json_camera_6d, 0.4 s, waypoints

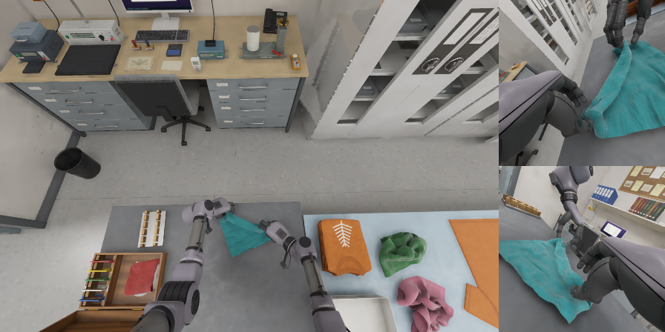R 71 310 923, -38 15 91, -59 -80 -12, 35, tips 15 22 124, 23 72 125, 5 72 125, -11 40 66, -27 38 59. L -116 238 964, 7 46 88, -82 53 -22, 35, tips 15 -22 124, 23 -72 125, 5 -72 125, -11 -40 66, -27 -37 59. Base. Camera 1819, 0 -41 -91
{"right": {"position": [0.071, 0.310, 0.923], "rotation": [-0.710, 0.583, -0.394, -0.590, -0.799, -0.118], "gripper": 0.035, "thumb": [0.015, 0.022, 0.124], "index": [0.023, 0.072, 0.125], "middle": [0.005, 0.072, 0.125], "ring": [-0.011, 0.040, 0.066], "little": [-0.027, 0.038, 0.059]}, "left": {"position": [-0.116, 0.238, 0.964], "rotation": [0.570, 0.708, -0.416, -0.819, 0.532, -0.215], "gripper": 0.035, "thumb": [0.015, -0.022, 0.124], "index": [0.023, -0.072, 0.125], "middle": [0.005, -0.072, 0.125], "ring": [-0.011, -0.040, 0.066], "little": [-0.027, -0.037, 0.059]}, "base": [0.000, 0.000, 0.000]}

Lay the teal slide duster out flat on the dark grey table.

{"right": {"position": [0.103, 0.275, 0.884], "rotation": [-0.695, 0.495, -0.522, -0.657, -0.733, 0.179], "gripper": 0.035, "thumb": [0.015, 0.022, 0.124], "index": [0.023, 0.072, 0.125], "middle": [0.005, 0.072, 0.125], "ring": [-0.012, 0.041, 0.066], "little": [-0.027, 0.038, 0.059]}, "left": {"position": [-0.138, 0.217, 0.915], "rotation": [0.622, 0.580, -0.526, -0.751, 0.632, -0.192], "gripper": 0.036, "thumb": [0.015, -0.021, 0.125], "index": [0.023, -0.072, 0.125], "middle": [0.005, -0.073, 0.125], "ring": [-0.012, -0.040, 0.065], "little": [-0.027, -0.037, 0.059]}, "base": [0.000, 0.000, 0.000]}
